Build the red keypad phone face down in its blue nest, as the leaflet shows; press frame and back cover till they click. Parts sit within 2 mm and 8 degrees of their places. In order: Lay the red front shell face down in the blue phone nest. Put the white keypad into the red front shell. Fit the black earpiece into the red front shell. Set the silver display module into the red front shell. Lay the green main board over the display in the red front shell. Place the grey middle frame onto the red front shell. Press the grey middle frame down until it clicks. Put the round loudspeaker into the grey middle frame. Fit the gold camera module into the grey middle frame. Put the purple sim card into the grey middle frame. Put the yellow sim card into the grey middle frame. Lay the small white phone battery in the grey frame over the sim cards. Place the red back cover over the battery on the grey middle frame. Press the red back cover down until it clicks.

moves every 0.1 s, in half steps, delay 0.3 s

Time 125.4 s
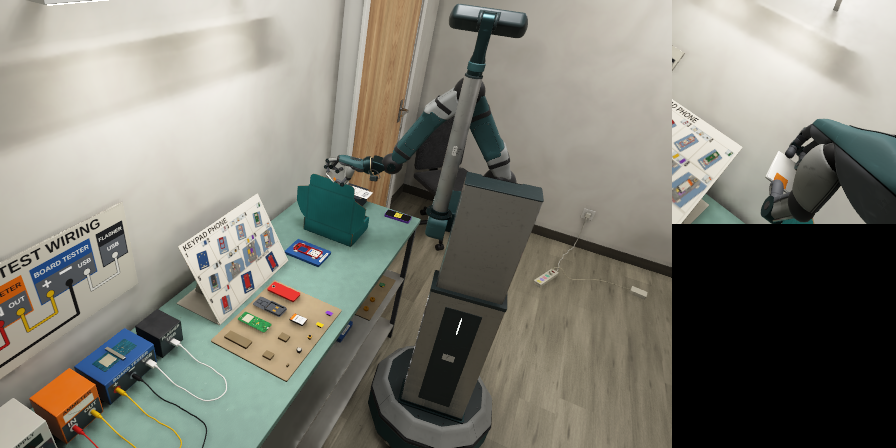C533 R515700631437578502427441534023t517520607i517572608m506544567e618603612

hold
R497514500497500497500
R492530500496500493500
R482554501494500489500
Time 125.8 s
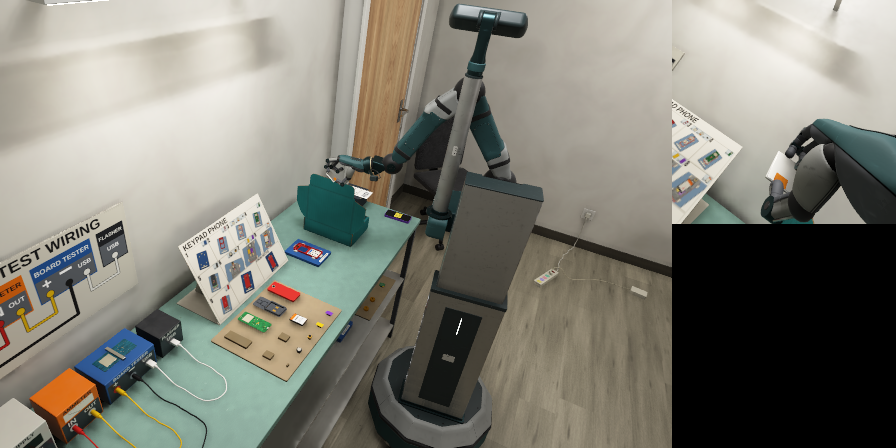C533 R515700631437578502427441535023t517520607i517572608m506544567e618603612

R475576500493500484500
R470592498490500481500
R469600500489502477500
R467604501489502477500
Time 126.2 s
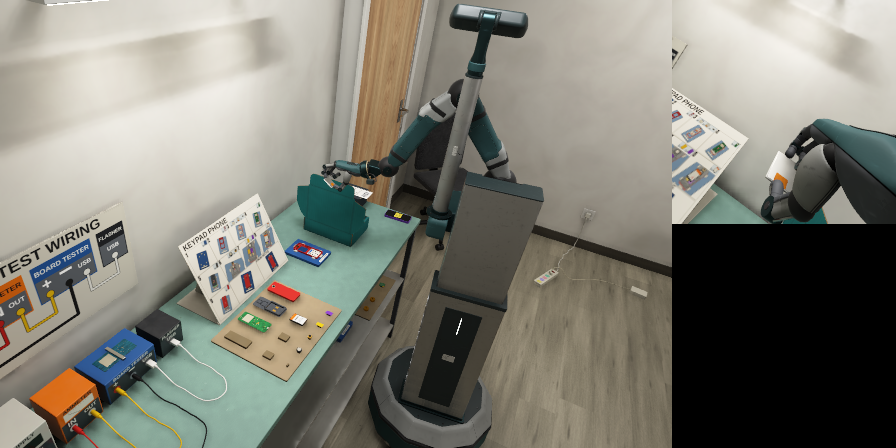C533 R513708631442582500424446537023t517520607i517572608m506544567e614606613

R466604500489502477500t499504499
R467604498489502477500
R469604500489502477500
R467604501490502479500
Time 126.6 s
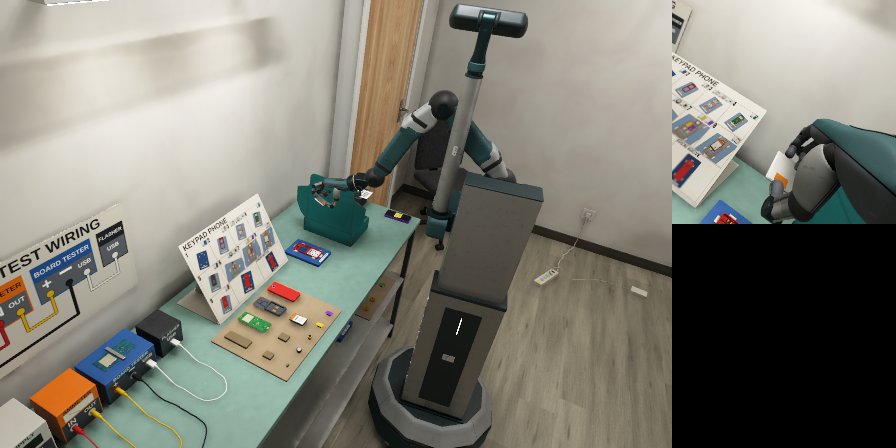C533 R506730631456589493417462541023t517520607i517572608m506544567e601617615

R467604501490504479500
R467604501490504479500
R467602501490504479500
R470596501492504480500
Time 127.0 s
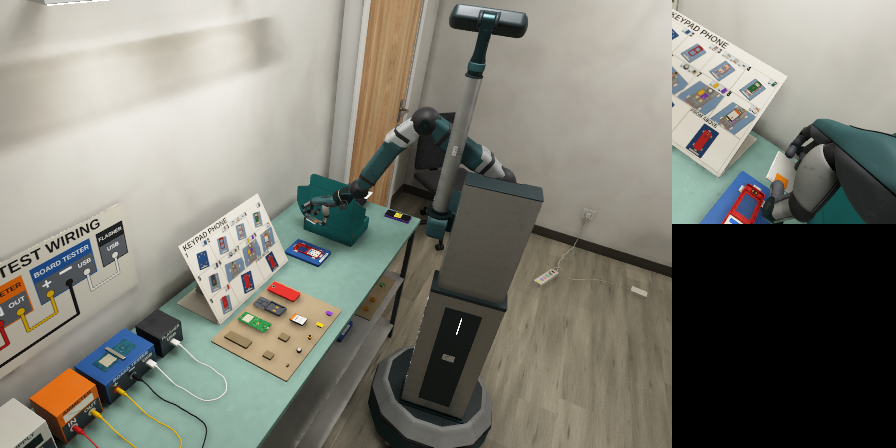C533 R500752630471595487413480545023t516520607i517572608m506544567e589633617

R476586501495502483500
R487566501497502491500
R496546501
R499526501500500500500
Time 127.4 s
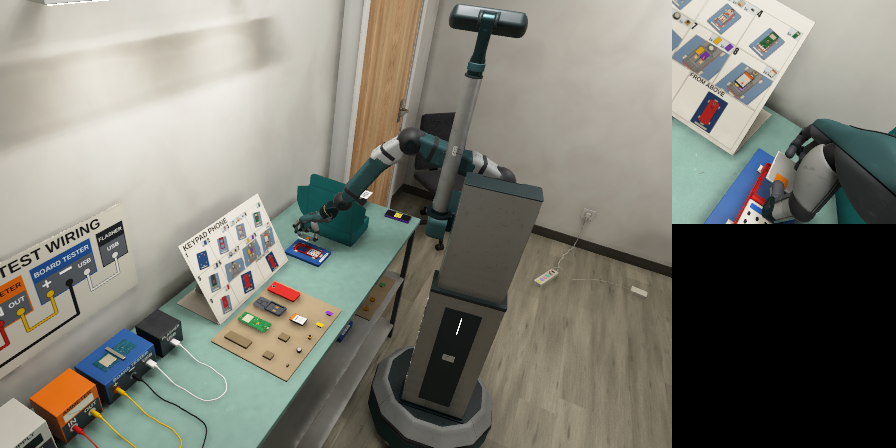C533 R493773630486597481412497548023t516520607i517572608m506544567e581652618

R501514501
R500504500
hold
hold
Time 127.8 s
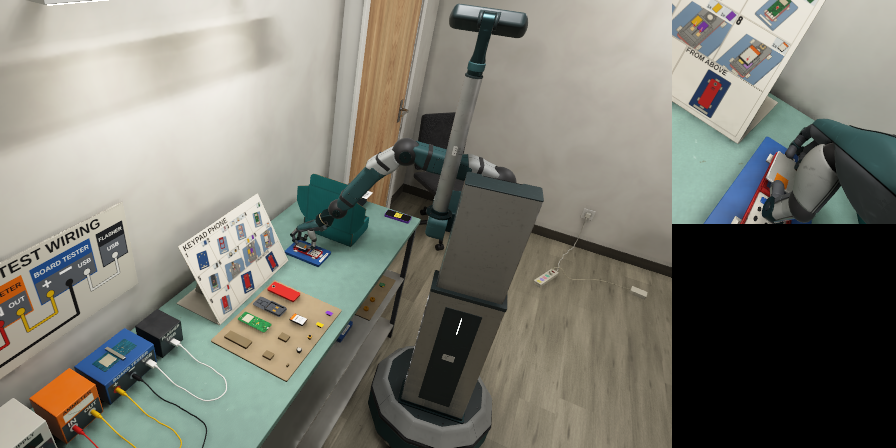C533 R492782630489597480412500548023t516520607i517572608m506544567e578662619

hold
R504506504499502499500
R507510507497504497500
R506512506
R501512504
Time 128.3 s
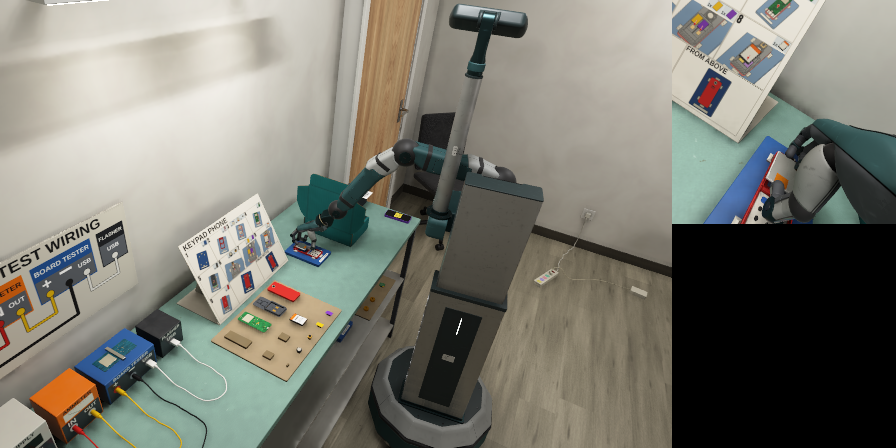C533 R492783630488597480412500548023t516520607i517572608m506544567e578663619

R500510503
hold
R501502501
hold
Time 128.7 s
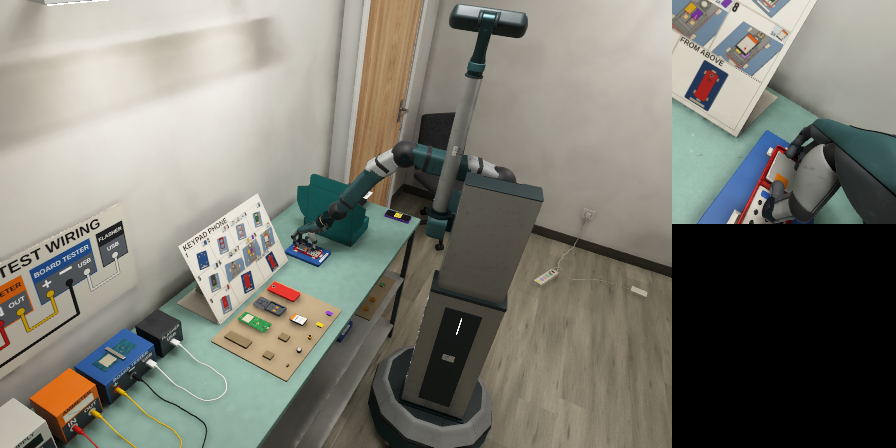C533 R493786631489597479413501550023t516520607i517572608m506544567e578665619

hold
Rt501503499i500497499
Rt500501500i500499500
Rt500499500i500501500
Rt498497500i500503500
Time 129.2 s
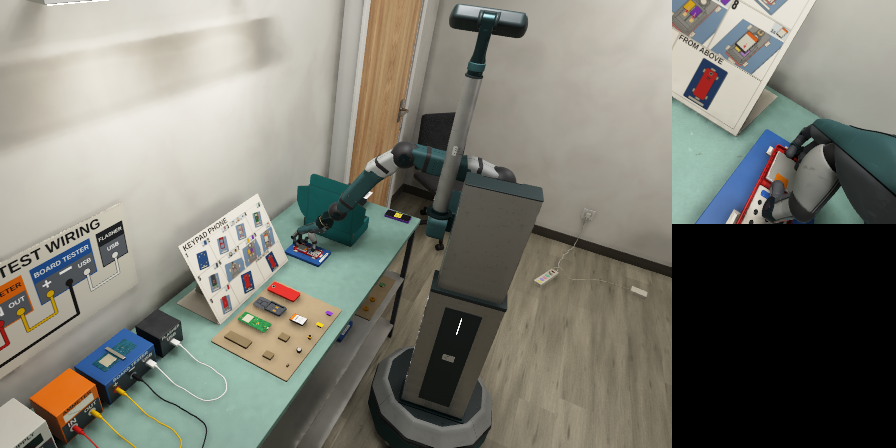C533 R493786631489597479413501550023t516520607i517572608m506544567e578665620

hold
hold
R500498500t499498500
R500492500i500502500
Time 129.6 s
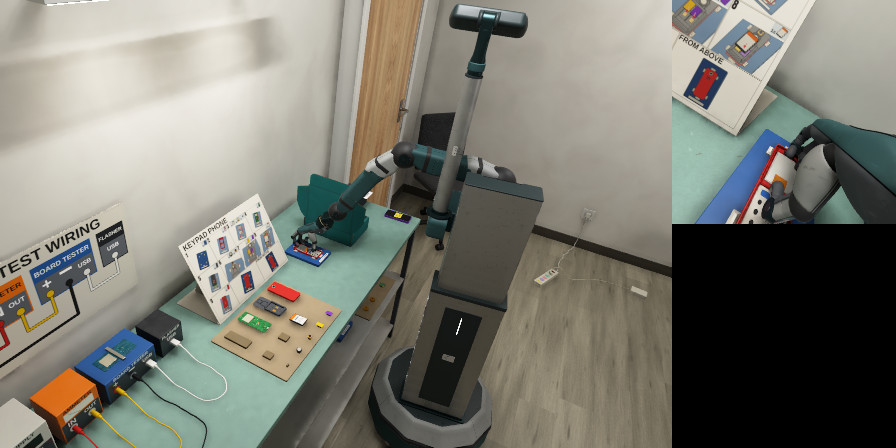C533 R493786631489597479413501550025t516519607i517574608m506544567e578665620

R500486500t501499500
R503478503499502499500t502500500m500500502
R506472509t502501500m500500505
R507472510500502500500t501501500m500500505
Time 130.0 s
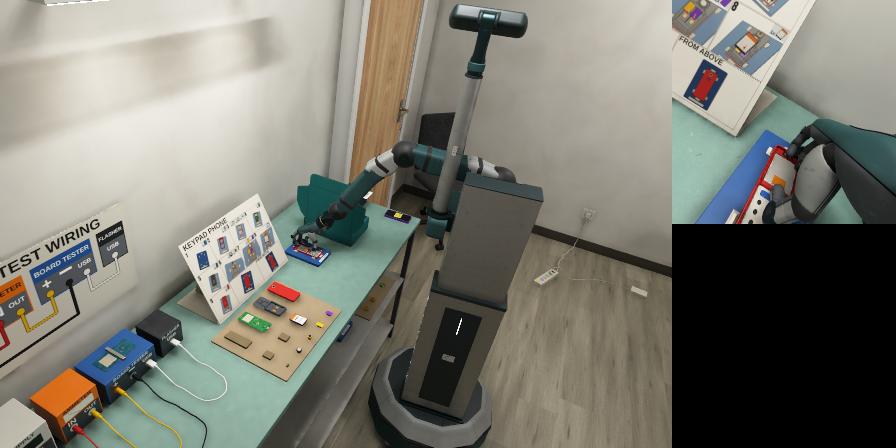C533 R493785631489597479413501550028t514517607i517576608m506544567e578665620

R506476511m500500505
R504484507
R501490504
R501496501
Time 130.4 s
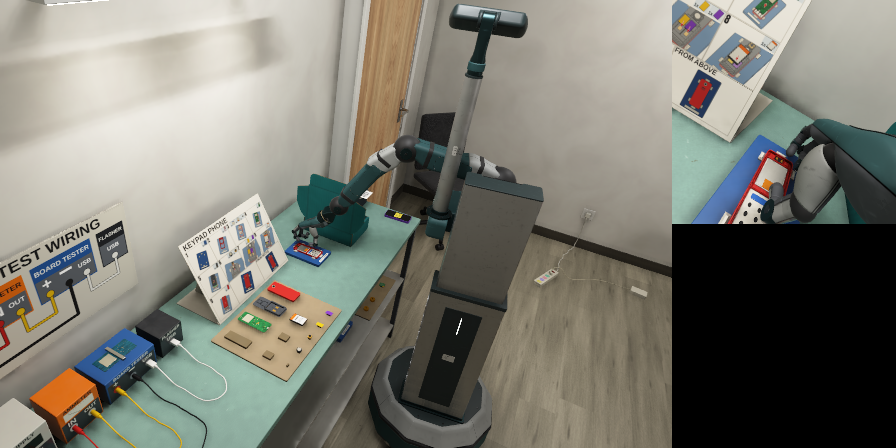C533 R494780633489597479414502551028t516518607i517576608m506544572e579660620

Ri500499500
hold
hold
R501486499t501505500i500495500
R501468499
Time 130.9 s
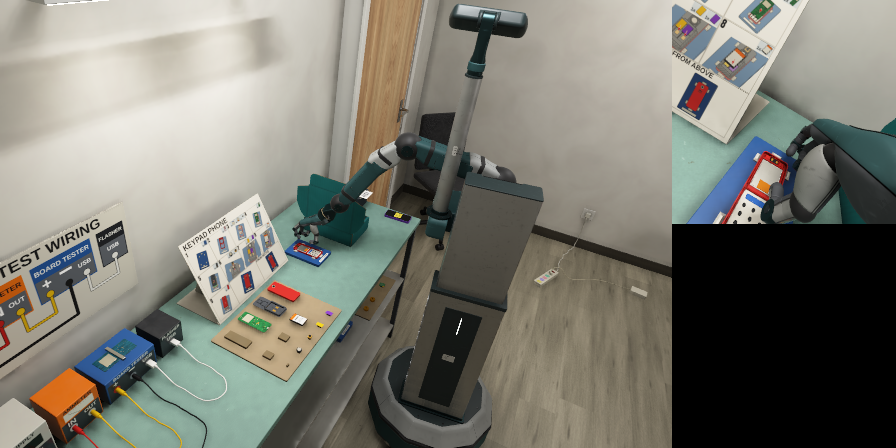C533 R495778634489597479414502551027t516518607i517576608m506544574e580658621

R503444500i500495500
R504424499
R504406499t500501500
R504396499t499498500
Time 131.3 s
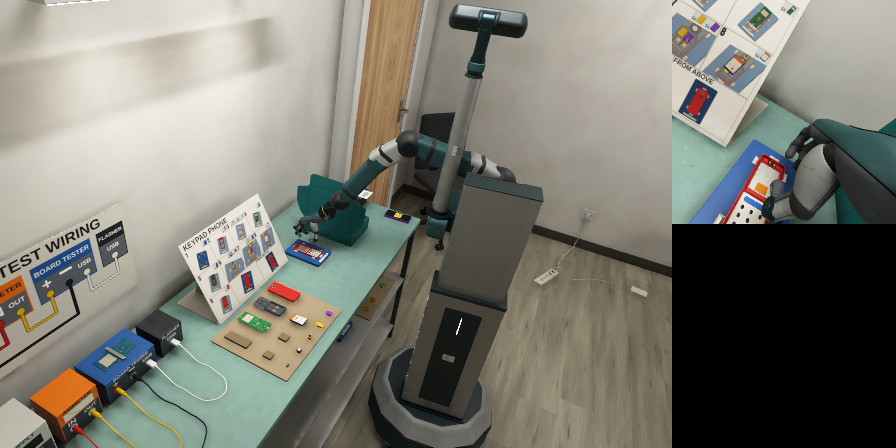C533 R495774634489597479414501551021t517521607i517572608m506544574e580655620

R504392499t499499499i500498499
R504392499t500501500i500499500
R504392499t500502499i500498499
R504392499t501505499i501496499m500500497
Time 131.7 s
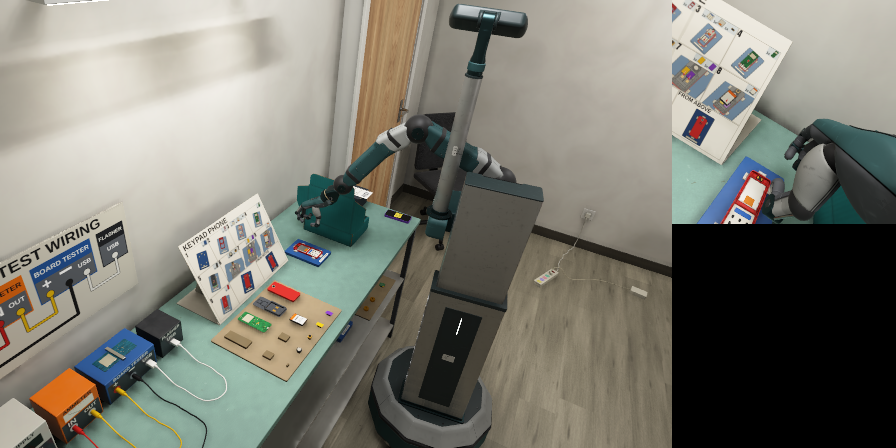C533 R496754633489597479414501551020t517522607i517570608m506544574e585641619

R504392499t501501500i500501500m500500501
R504392499m500500501
R504392499t500499501
R506394500500500500500
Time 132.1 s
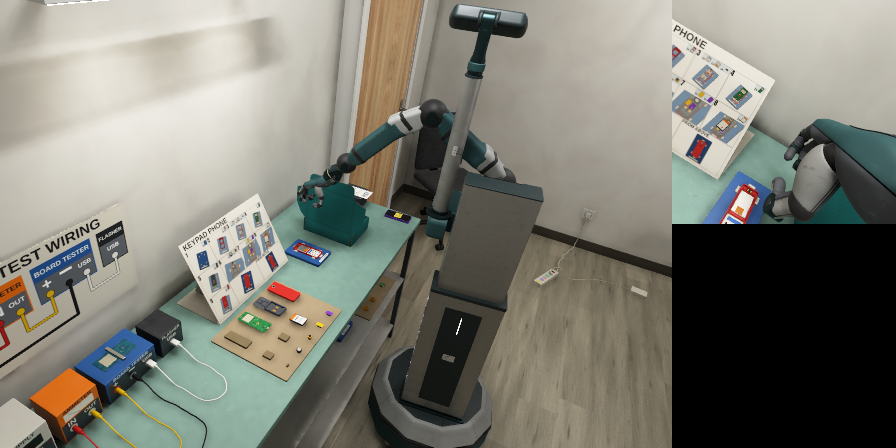C533 R497731633489597479414501551016t517525606i518567607m506544573e594626617

R507400501503500509500
R508412503505498517500
R508446506510498524500
R508480509512496530500
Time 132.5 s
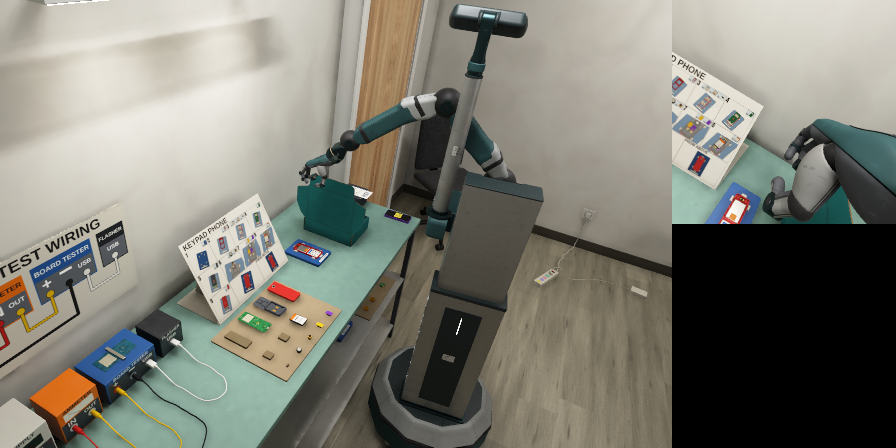C533 R498709633488597479414500551017t517524607i517570607m506544574e603615615

R507500510515496533500
R507504510514498534500
R507504510514498534500
R507502510517498534500
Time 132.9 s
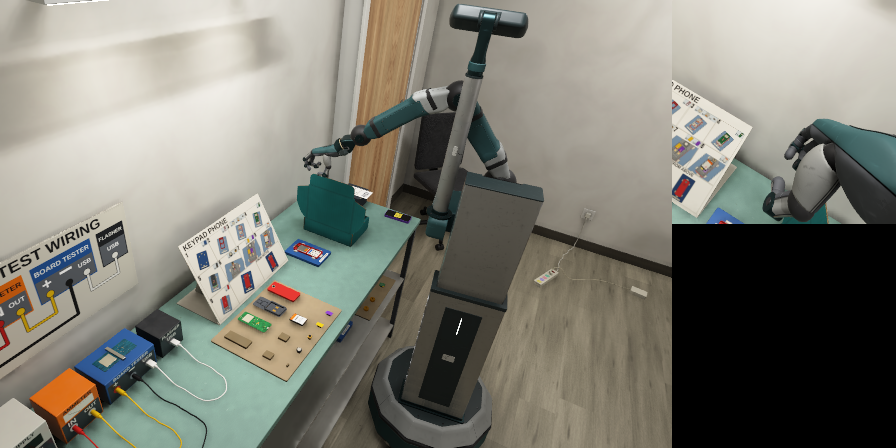C533 R499699635470595486415480549018t517524607i517570607m506544574e611608614

R507504510515498533500
R507504510514500528500
R506504509511500523500
R504502504508500517500
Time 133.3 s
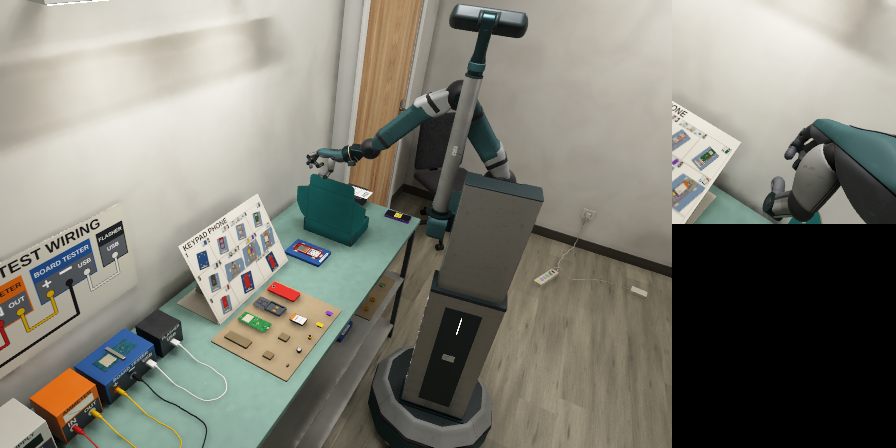C533 R499699638448586496422455544018t517524607i517570607m506544574e612608614

R503502503506500511500
R501502501504500507500
hold
hold
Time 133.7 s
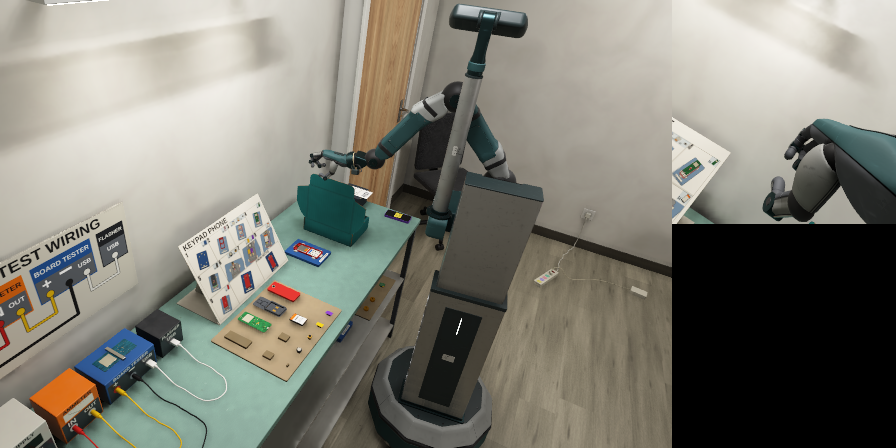C533 R500699639436577502430441540018t517524607i517570607m506544574e610609616

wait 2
B500500499
B500500489
B500500472
R503498503 B500500455
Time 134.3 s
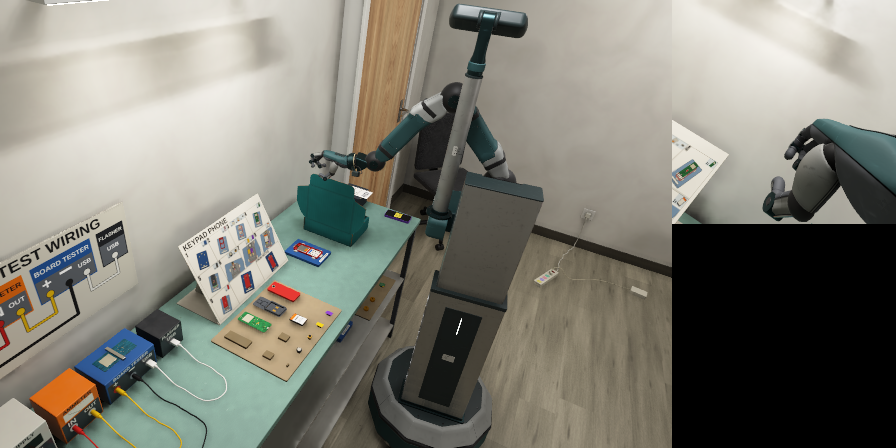C533 R500700640434575503431439539018t517524607i517570607m506544574e609610616

B500500447
R501500501 B500500452
B500500467
B499500486
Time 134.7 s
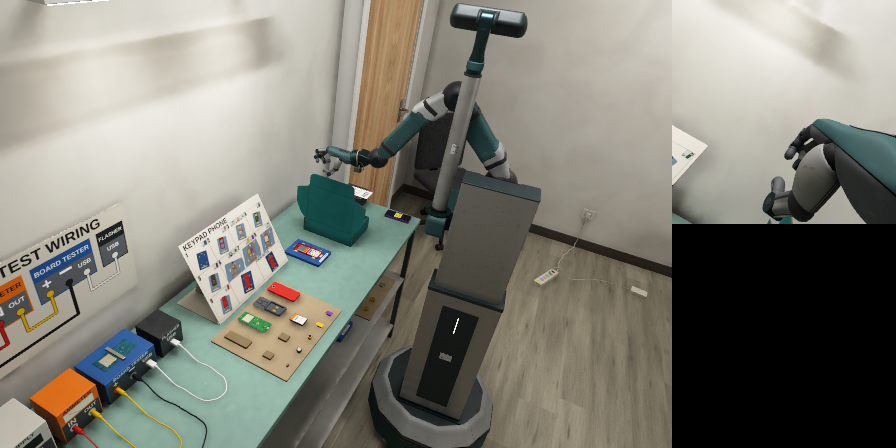C533 R505699654435575509435439545018t517524607i517570607m506544574e611610619

R499500496 B495500498
B488500502
B480500502
B472500502
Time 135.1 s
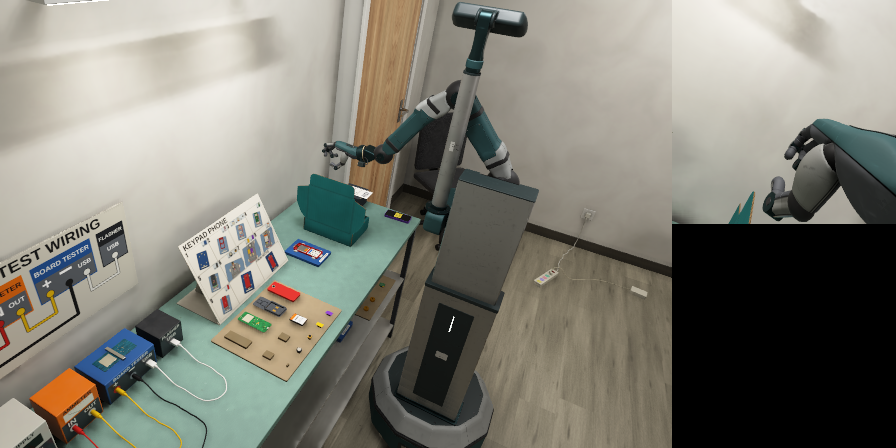C533 R511700666436575514439439550018t517524607i517570607m506544574e615610623

B464500501
B457500501
B451500502
B446500502
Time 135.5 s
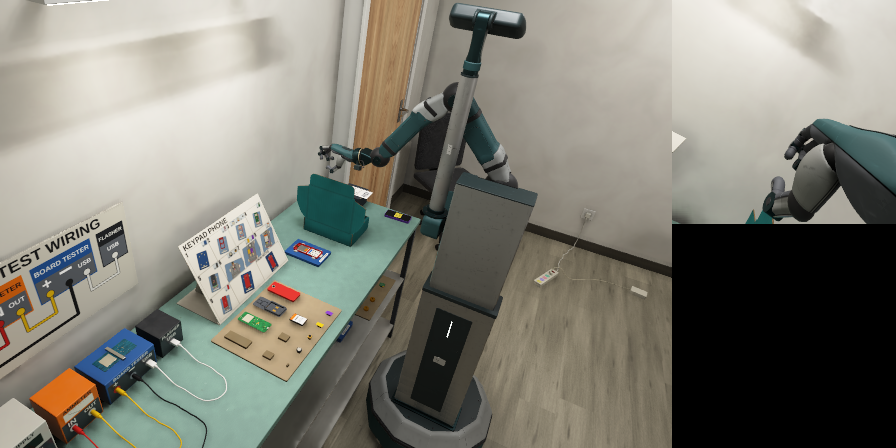C533 R506700657436575513439439550018t517524607i517570607m506544574e611610616

B440500502
B435500502
B432500502
B429500502
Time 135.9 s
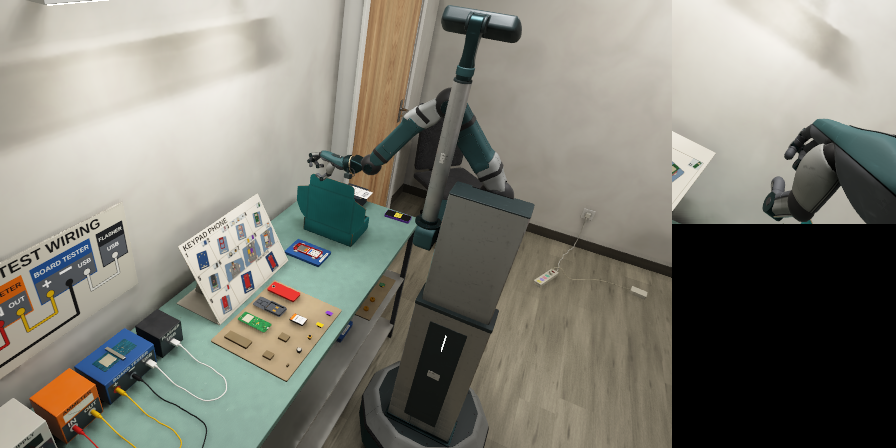C533 R496700637436575513438439550018t517524607i517570607m506544574e601610599

B427500502
B425500502
B426500502
B426500502
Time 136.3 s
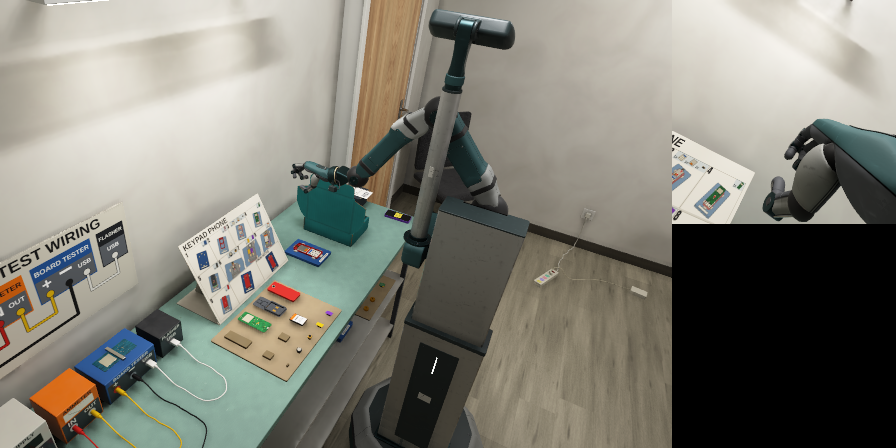C533 R482700611436575513438439549018t517524607i517570607m506544574e588610574

B428500502
B430500502
B433500502
B437500502
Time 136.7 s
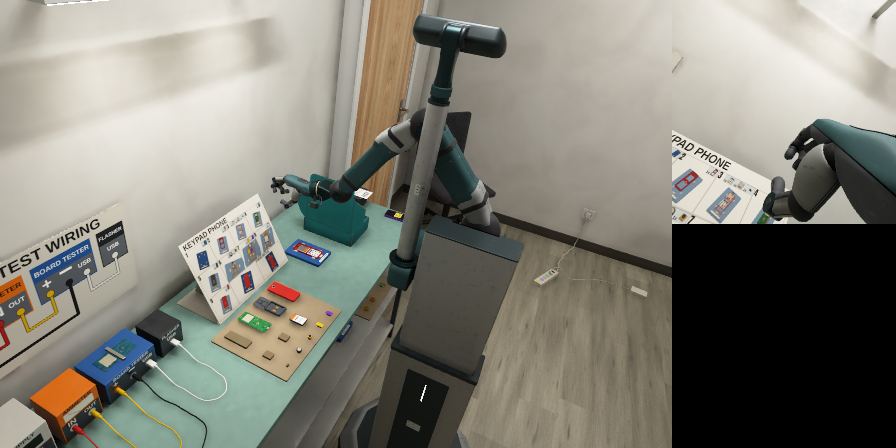C533 R468700583436575513438439549018t517524607i517570607m506544574e574610546

B442500502
B447500502
B454500502
B460500501
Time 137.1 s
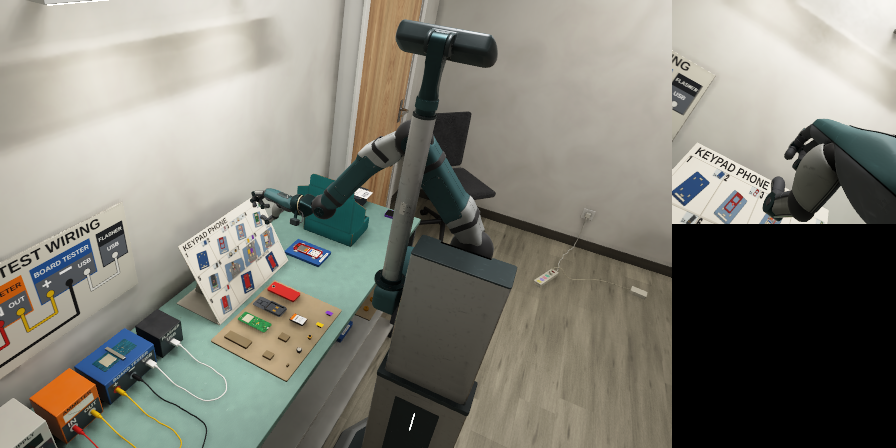C533 R455700557435575512438439548018t517524607i517570607m506544574e561610520

B467500501
B475500501
B483500500
B491500500
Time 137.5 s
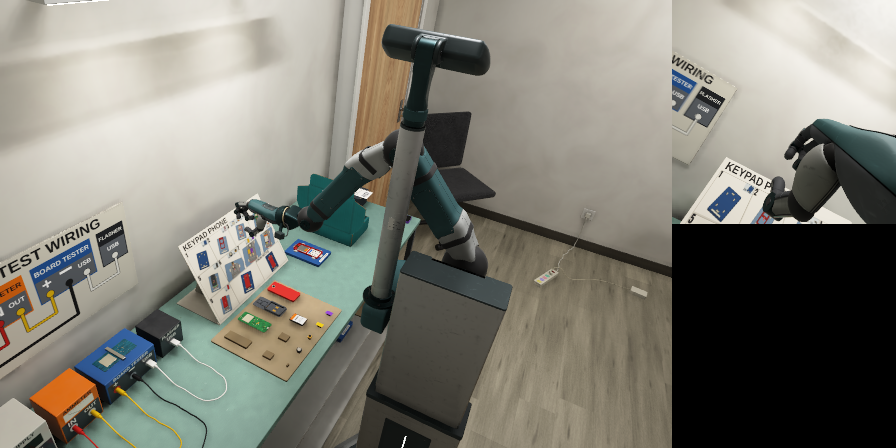C533 R446700540435575512437439548018t517524607i517570607m506544574e552610502

hold
hold
hold
hold
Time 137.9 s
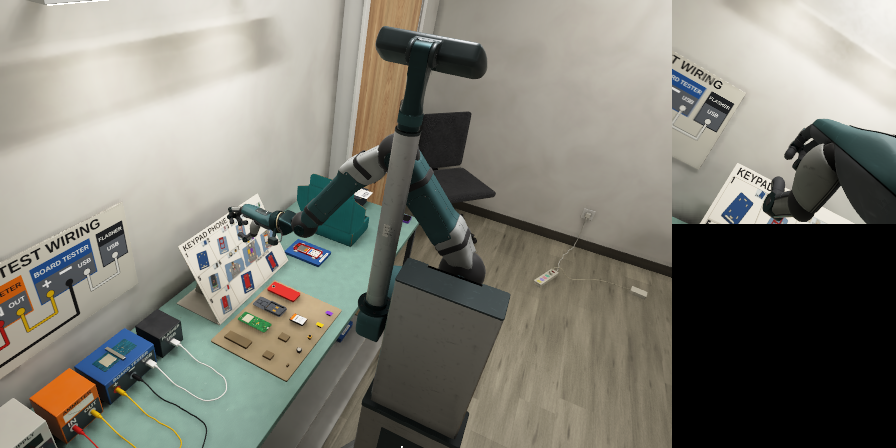C533 R443700534435575512437439548018t517524607i517570607m506544574e548610495

hold
R503512500499500496500
R506528500499500493500
R507552499497500486500
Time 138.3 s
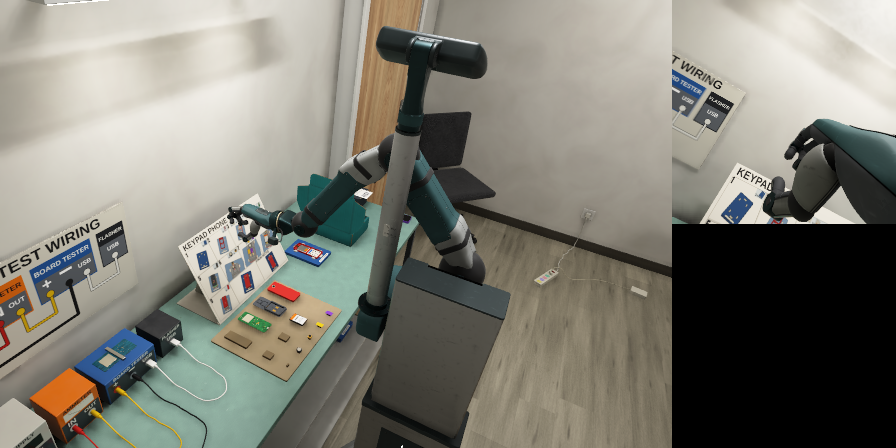C533 R443700534435575512437439548018t517524607i517570607m506544574e548610495

R510572496495500480500
R513586496493498476500
R514596495495498474500
R514600495493498473500
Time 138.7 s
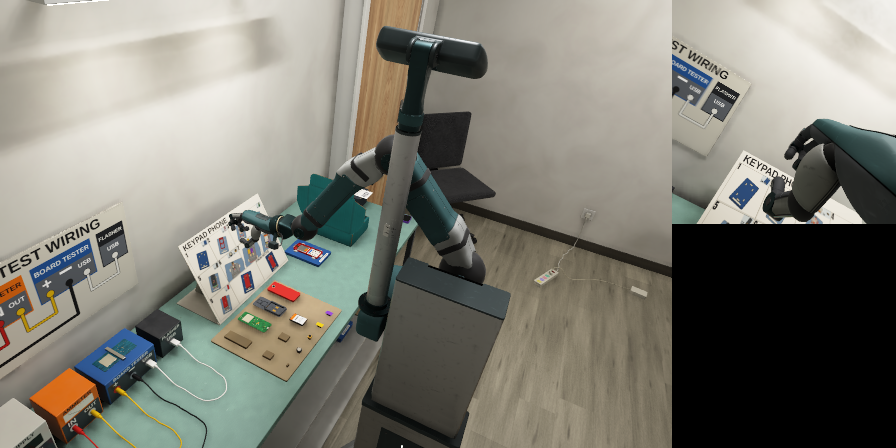C533 R444708534441580510433444549018t517524607i517570607m506544574e546612496

R514602497493498473500
R514602497493498473500
R514602495492498472500
R514600495492498472500
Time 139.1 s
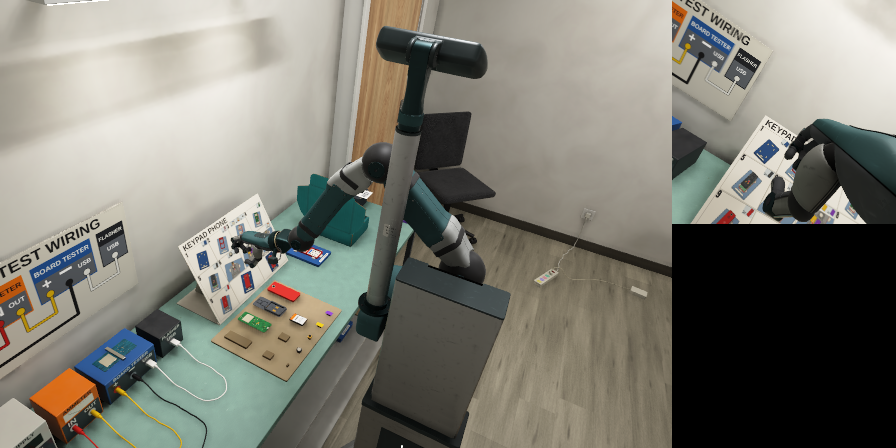C533 R448728533457590505423460550018t517524607i517570607m506544574e540618499

R516602496493498473500
R514602497493496473500
R513600496492496474500
R511592497493498479500
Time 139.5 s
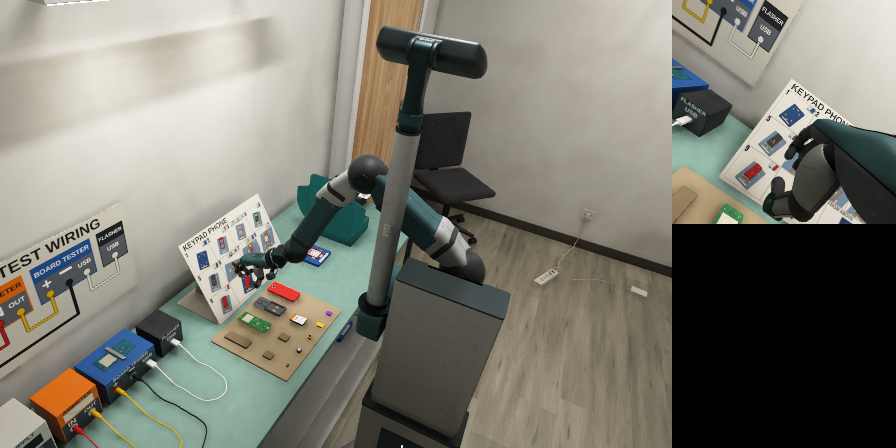C533 R451750531476597500416479551018t517524607i517570607m506544574e532628502

R510580499495498483500
R508560500
R504540501499500496500
R501524501
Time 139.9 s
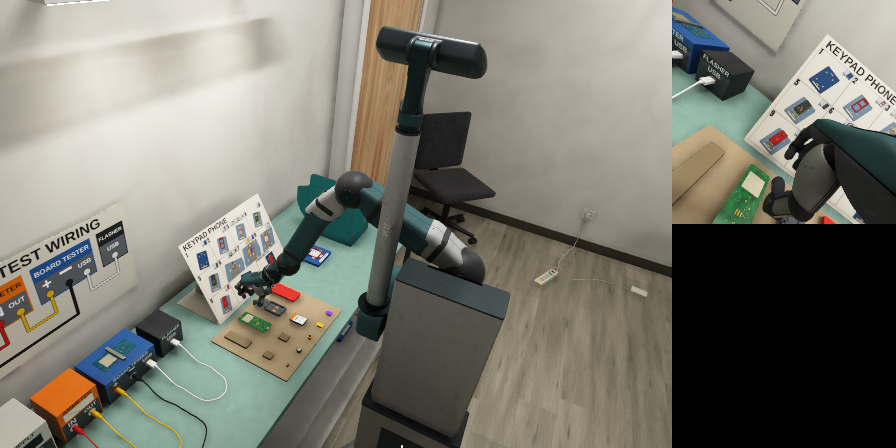C533 R454771530493600494413497549018t517524607i517570607m506544574e526642505

R500512500
R500504500
hold
hold
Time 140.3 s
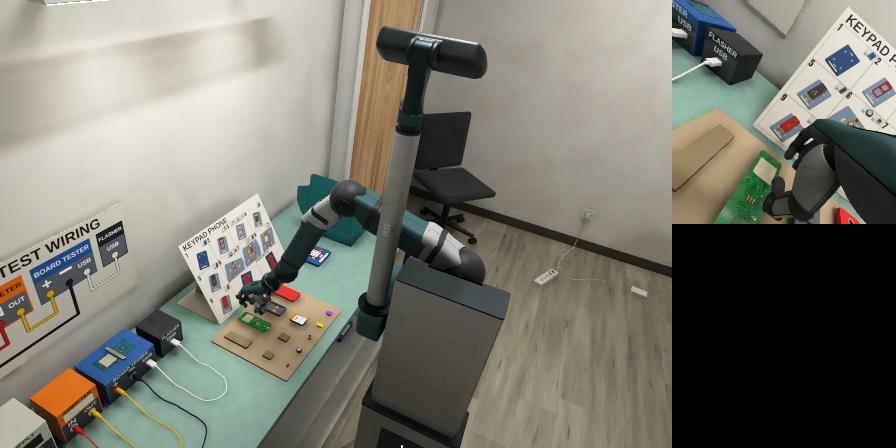C533 R455779531496600493413500549018t517524607i517570607m506544574e523649506

R496512496501498501500
R490522493
R489530491
R490528493500498500500
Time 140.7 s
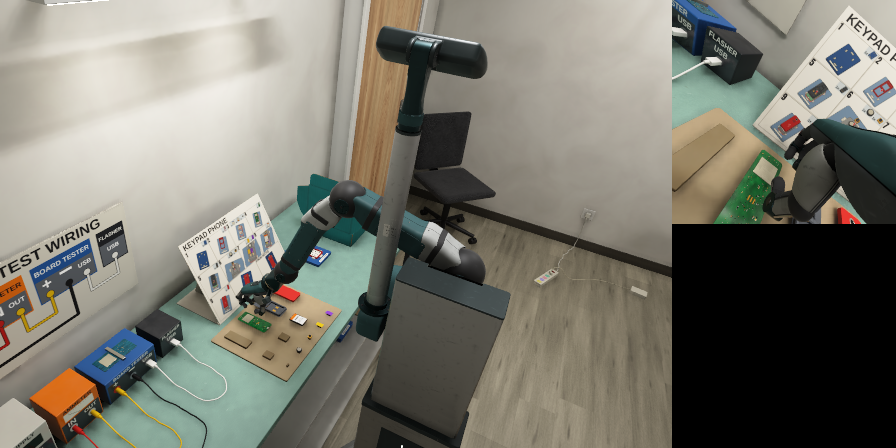C533 R455779531496600493413500549018t517524607i517570607m506544574e523650506

R496526496
R499520499
R500516500
R500510500
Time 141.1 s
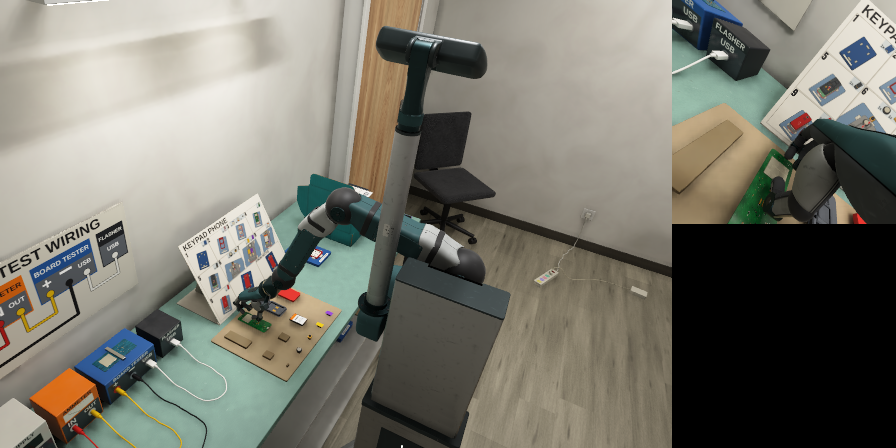C533 R453785529496600493412500548018t517524607i517570607m506544574e521655506

R500508500
hold
Rt501504501i501490501
hold
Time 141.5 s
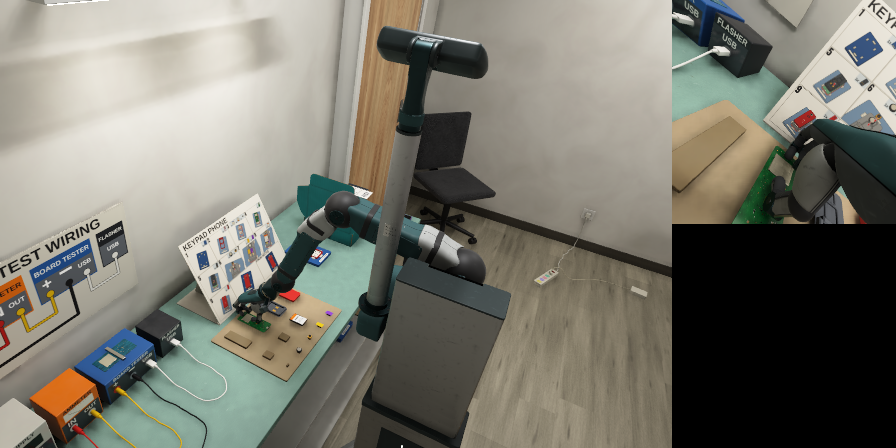C533 R453787529496600493412499548017t517525606i517570607m506544574e520658506

Ri500496501
R504510499500500500500t500499500
Rt500502499i501498498m500500499
R503510497t500503499i501496498m500500497
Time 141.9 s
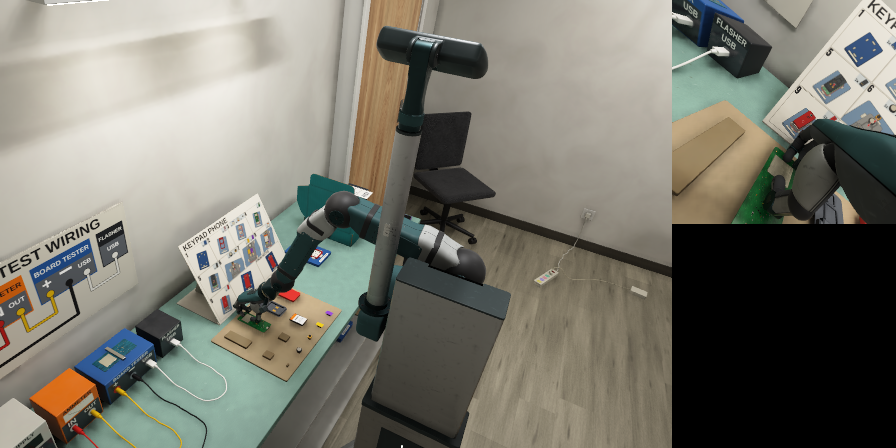C533 R452787529496600494412499548013t517526607i518564608m506544574e520658506

R503506497
R503498497m500500497
R501490499m500500497
R501482499
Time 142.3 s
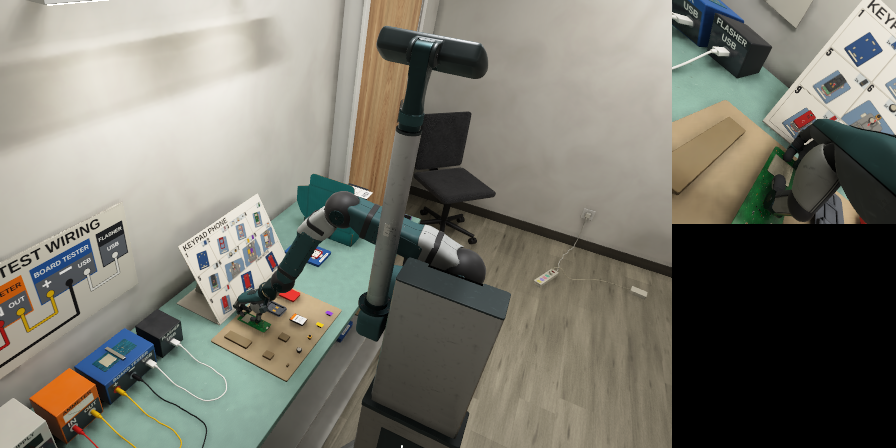C533 R452787529495600494412499548013t517527606i518566608m506544573e520658506

R501474501m500500497
R501474501
R501478501m500500497
R500484500
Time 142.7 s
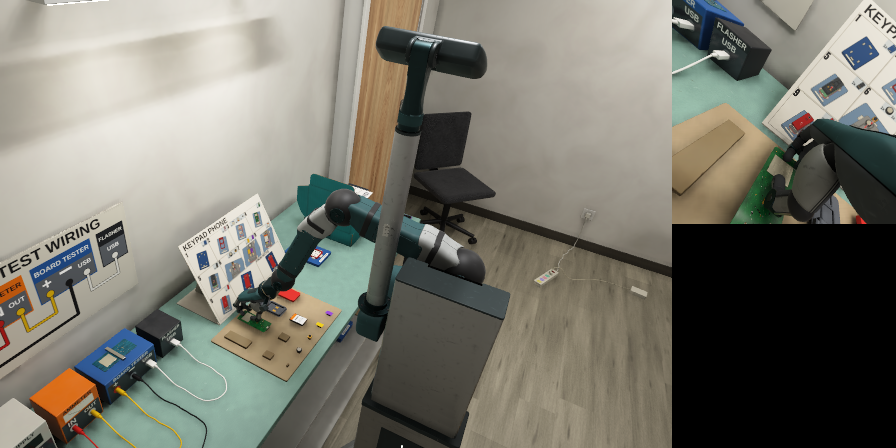C533 R453785529496600493412499548013t518527607i518565608m506544569e521656506

Rm500500497
hold
hold
hold
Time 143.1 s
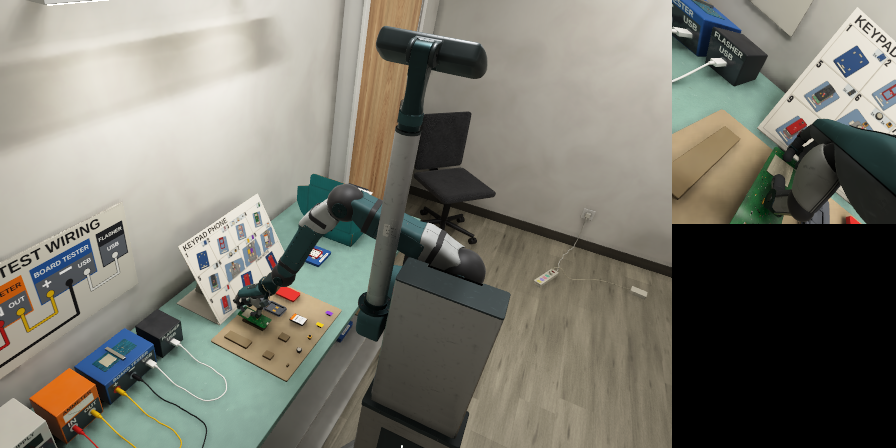C533 R453781529496600494412499548013t518527607i518565608m506544566e522652505

R501484499501500504500
R501464499503500509500
R500438497504502516500
R500418494505502520500
R499400493505502523500
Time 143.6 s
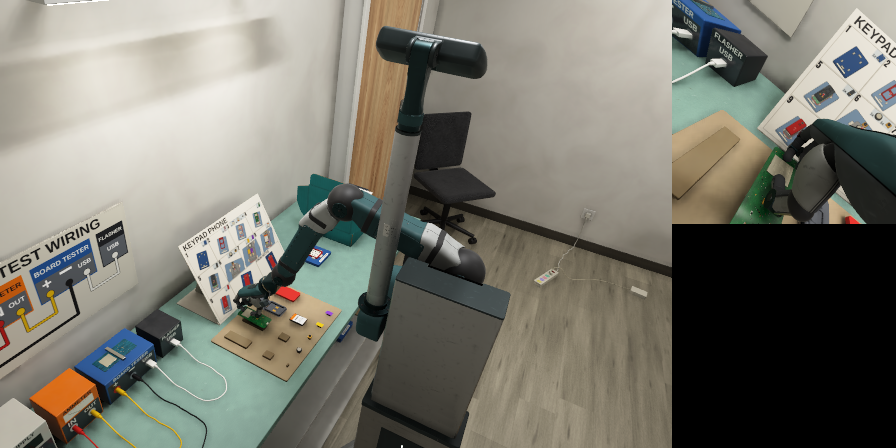C533 R453780529495600494412498548013t518527607i518565608m506544564e522651505

R499392493507502524500
R500388494508502526500
R499388496507502527500
R497388494507502527500
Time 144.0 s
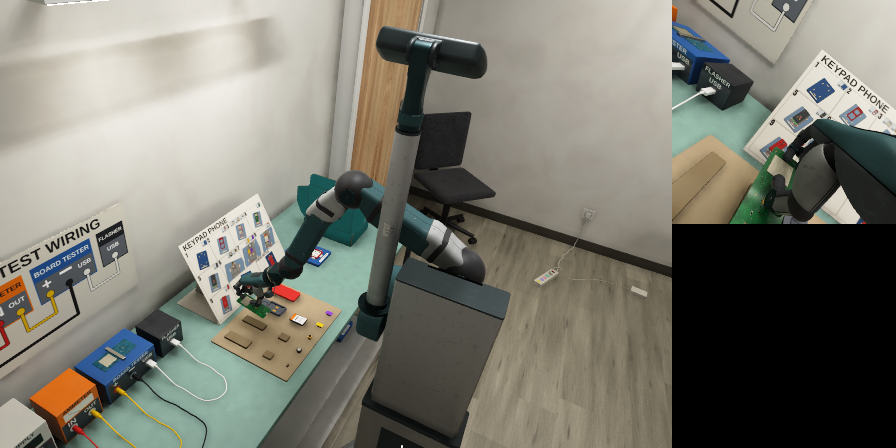C533 R452764528481598498414485548013t518527607i518565608m506544564e526639503

R497390491507500527500
R497390491507500527500
R499390493507500527500
R497390494507500527500
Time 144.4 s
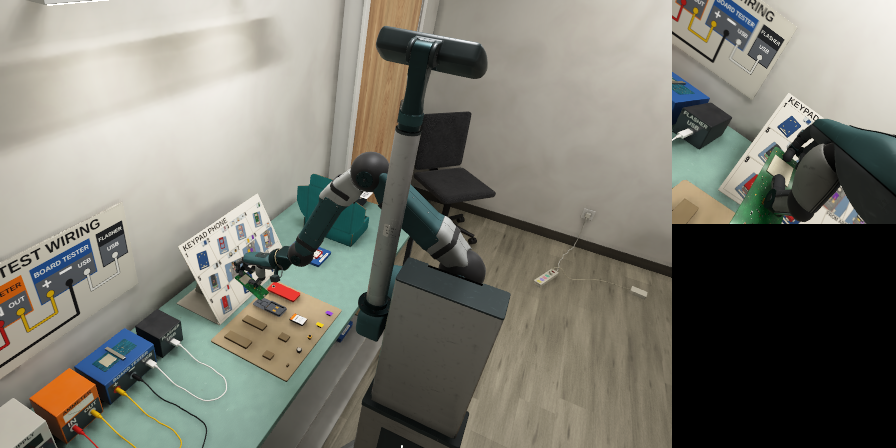C533 R451740527463593503419466548013t518527607i518565608m506544564e535624499

R497396494505500526500
R497412494504500521500
R499432496503500517500
R499456499503500511500
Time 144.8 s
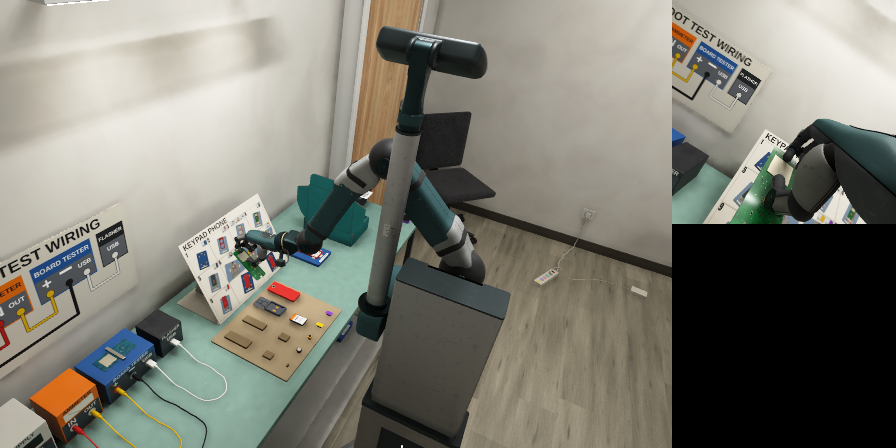C533 R450716526446584508428449546013t518527607i518565608m506544564e544613495

R499474499501500507500
R499488499
hold
hold
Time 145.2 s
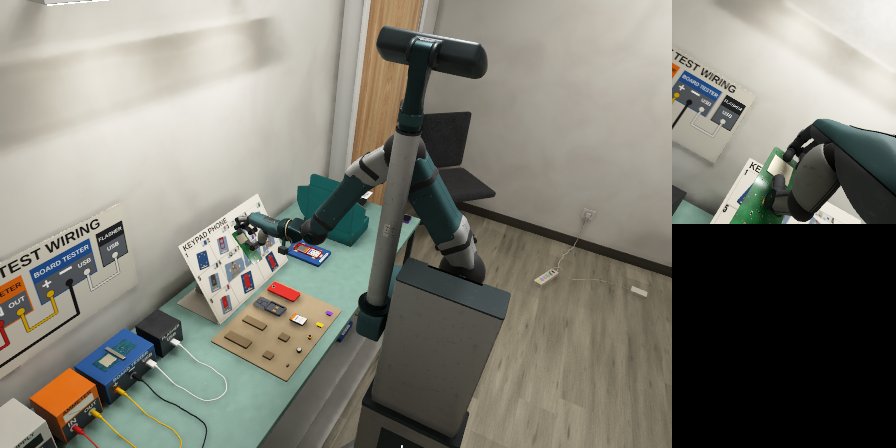C533 R450701526436576510435439545013t518527607i518565608m506544564e551607492

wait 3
R501500499
hold
hold
R500500500
hold
hold
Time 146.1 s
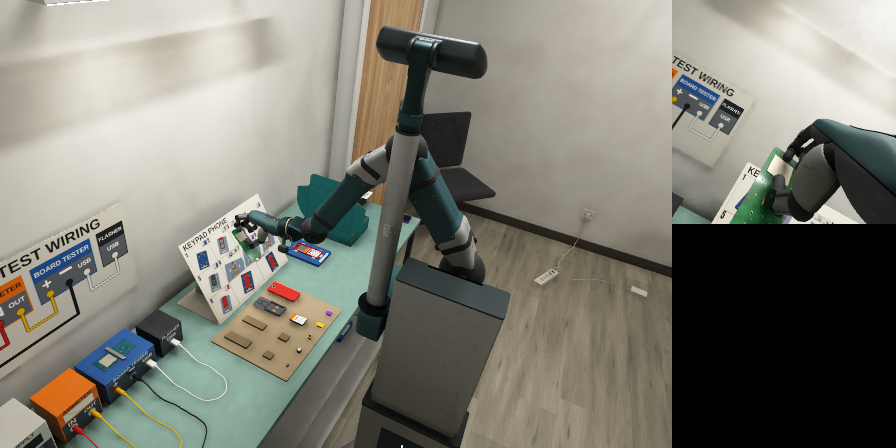C533 R449700525435575510436438545013t518527607i518565608m506544564e551607492

B503500500
B510500500
B518500499
B525500498
B532500498
B539500497
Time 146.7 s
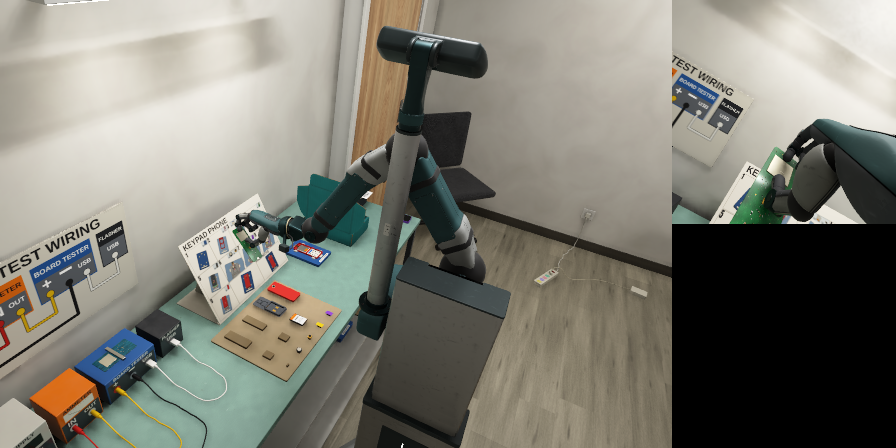C533 R450700527435575510436438545013t518527607i518565608m506544564e552607493

B546500497
B552500496
B557500496
B561500495
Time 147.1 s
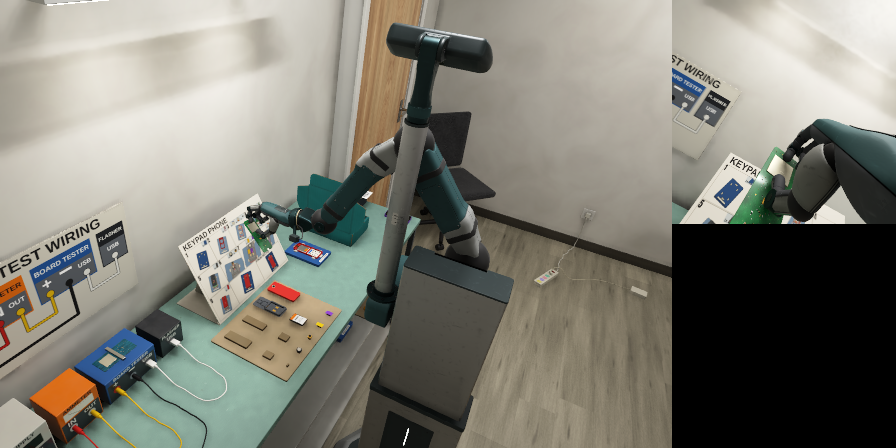C533 R457700541435575511436438545013t518527607i518565608m506544564e558607505

B565500496
B569500495
B572500495
B574499495
